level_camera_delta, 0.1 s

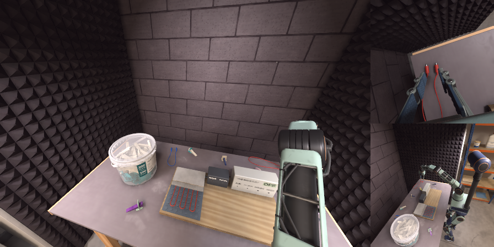R 642 563 520, 29 95 10, -26 18 -95, 36. Base. Camera 658, 0 49 87, 100 0 0

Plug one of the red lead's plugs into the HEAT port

R516517528502516495496 B500500500
